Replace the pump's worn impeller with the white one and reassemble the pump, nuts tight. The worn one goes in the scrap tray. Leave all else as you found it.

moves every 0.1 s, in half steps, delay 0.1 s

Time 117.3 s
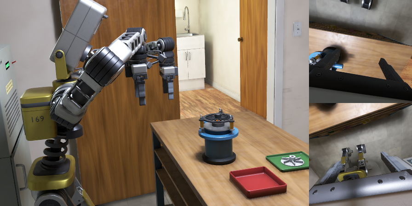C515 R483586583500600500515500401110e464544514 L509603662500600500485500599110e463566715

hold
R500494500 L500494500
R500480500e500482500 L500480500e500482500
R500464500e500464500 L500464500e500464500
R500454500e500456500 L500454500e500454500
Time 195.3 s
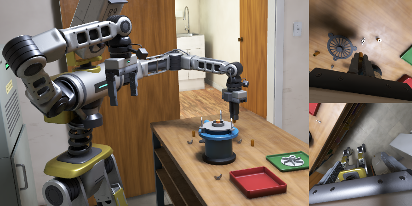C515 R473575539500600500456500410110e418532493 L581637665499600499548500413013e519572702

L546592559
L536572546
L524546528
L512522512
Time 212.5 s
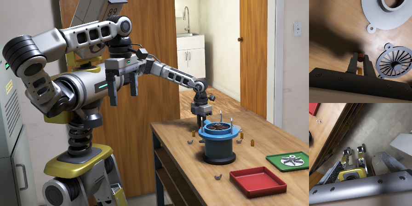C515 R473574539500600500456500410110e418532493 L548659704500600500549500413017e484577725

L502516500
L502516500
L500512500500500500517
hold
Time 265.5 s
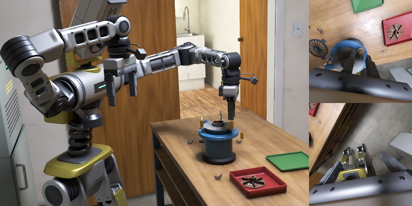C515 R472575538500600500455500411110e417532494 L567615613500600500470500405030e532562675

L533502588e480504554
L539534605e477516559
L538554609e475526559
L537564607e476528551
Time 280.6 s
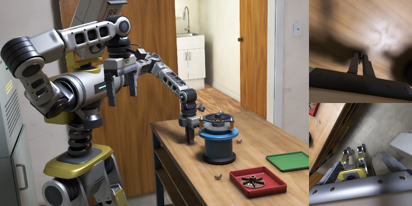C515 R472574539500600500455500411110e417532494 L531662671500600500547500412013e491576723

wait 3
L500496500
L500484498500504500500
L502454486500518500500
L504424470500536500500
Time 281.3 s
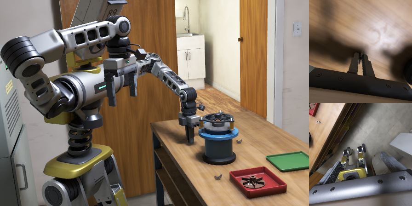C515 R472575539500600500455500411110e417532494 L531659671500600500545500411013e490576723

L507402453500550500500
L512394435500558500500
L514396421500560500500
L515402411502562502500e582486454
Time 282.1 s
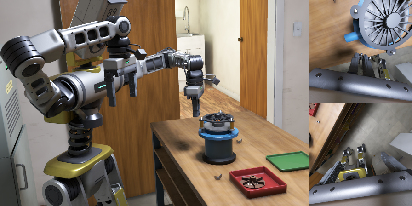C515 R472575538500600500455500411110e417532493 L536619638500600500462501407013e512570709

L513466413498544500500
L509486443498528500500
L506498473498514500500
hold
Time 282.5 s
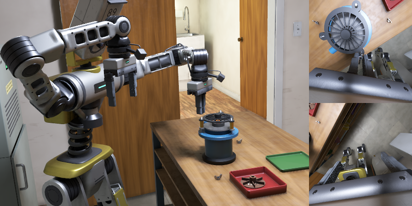C515 R472575538500600500455500411110e417532493 L539613621500600500438500422013e525565693

hold
hold
hold
hold
L500508502
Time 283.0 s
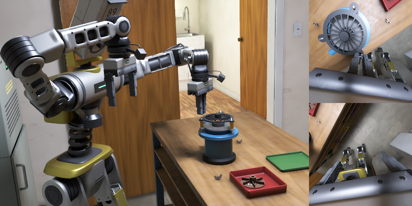C515 R472574539500600500455500411110e417532493 L539613621500600500437500422013e525565692

L500514502502502500500
L500516500502522500500
L500512500500548500500
L500510500500578500500e500504502
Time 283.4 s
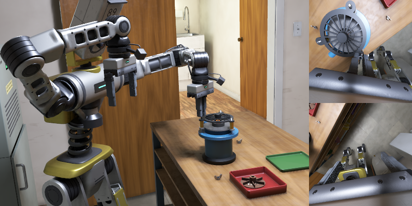C515 R472574538500600500455500411110e417532493 L539616621500600501428501430013e526566692

L500510500500600500500e500502500
L500506500500610500500
L500502500500610500500
L500502500500608500500
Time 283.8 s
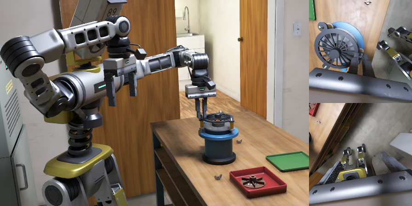C515 R472575538500600500455500411110e417532493 L539617621501600500400501496013e526567692

L500502500500604500500e500500498
L500502500502600500500
L500502500502590500500
L500502500500554500500
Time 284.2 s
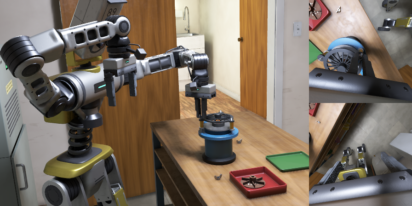C515 R472574539500600500455500411110e417532493 L539617621501600500425500566013e526567692

L500502500500520502500
hold
L500502500500500500500
L500502500500498500522
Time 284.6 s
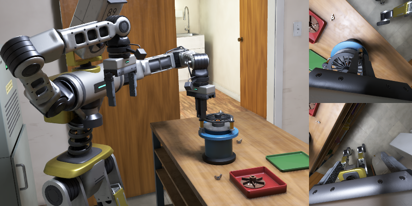C515 R472574539500600500455500411110e417532493 L539617621500600500437500578013e526568692

hold
hold
hold
L500496500
L497488504
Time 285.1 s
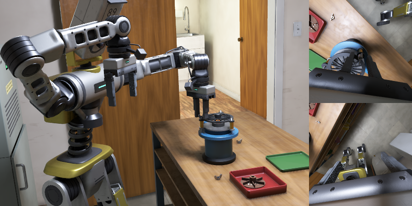C515 R472574539500600500455500411110e417532493 L539617621500600500437500577035e526568692

L491482507
L478488499
L469496491
L470500498
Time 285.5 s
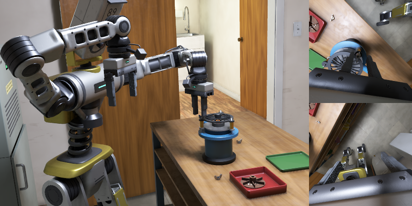C515 R472574539500600500455500411110e417532493 L537615622500600500437500577035e525567693

L474500510
L481500521
L486500526
L501500531
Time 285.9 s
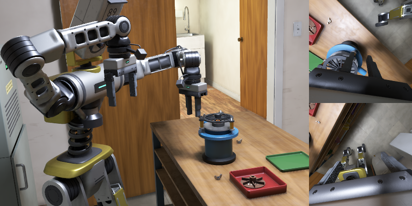C515 R472575538500600500455500411110e417532493 L531615623500600500437500577035e524567695

L519500533
L532502529
L535502521
L534500505e500492500
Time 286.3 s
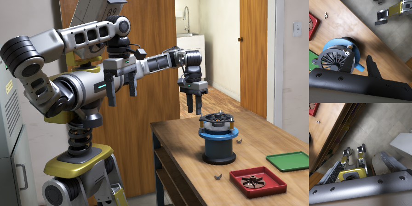C515 R472574538500600500455500411110e417532493 L534615629500600500437500577035e521569700

L528500490e511490483
L522498477
L514500472
L499500467
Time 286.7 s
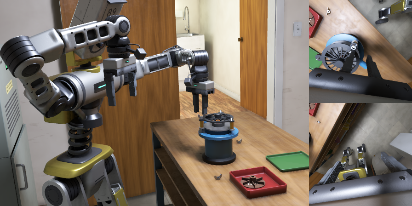C515 R472574539500600500455500411110e417532493 L540615628499600500437499577034e522567697

L480500469
L468500471
L463500478
L466500495
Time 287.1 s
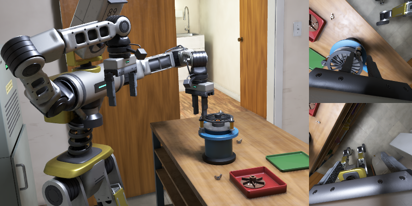C515 R472574539500600500455500411110e417532493 L537615622500600500436500577035e525567693

L472500510
L481500521
L486500528
L501500533
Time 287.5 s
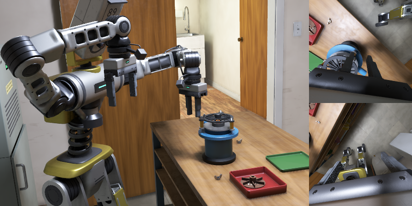C515 R472575538500600500455500411110e417532493 L531615623500600500437500577035e524567694

L517502533
L532502529
L537502524
L535500507
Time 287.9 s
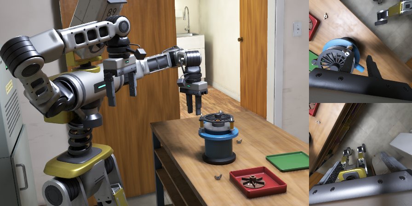C515 R472575538500600500455500411110e417532493 L534615629500600500437500577035e520568700

L528500488
L522500477
L514500472
L499500467
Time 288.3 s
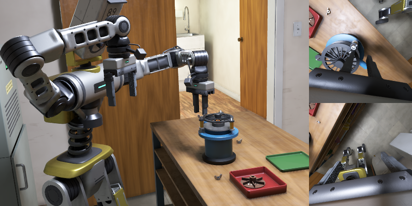C515 R472574539500600500455500411110e417532493 L540615628500600500437499577034e522568697

L481500467
L468500471e511492483
L463500478e506490489
L466500495
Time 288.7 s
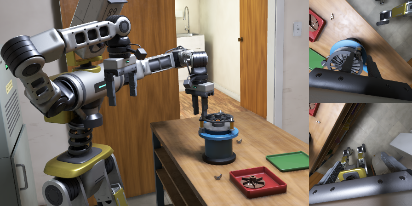C515 R472574539500600500455500411110e417532493 L537615622500600500436500577035e525567693

L472502512
L479500521
L486500528
L503500533
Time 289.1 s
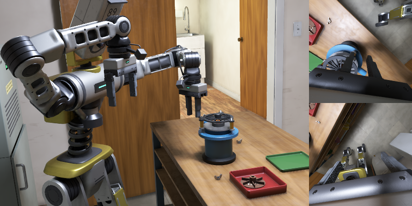C515 R472575538500600500455500411110e417532493 L531615623500600500437500577035e524567694

L519500533
L532500529
L537500522
L534500505
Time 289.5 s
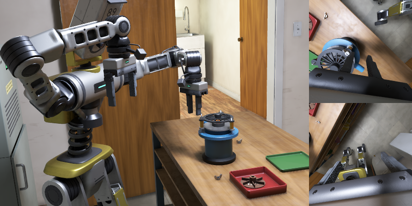C515 R472574538500600500455500411110e417532493 L534615629500600500437500577035e520568700

L528500488
L522500477
L514502474
L497502469
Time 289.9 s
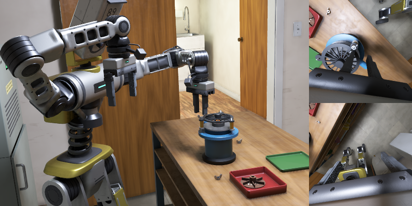C515 R472574539500600500455500411110e417532493 L540615628500600500437499577034e522568697

L481500467
L470500471
L463500478
L466500495
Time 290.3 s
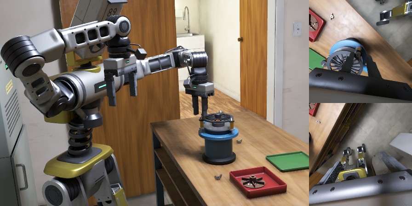C515 R472574539500600500455500411110e417532493 L537615622500600500436500577035e525568693

L472500510e492496511
L479500521e484492524
L486500528e482498528
L501500533
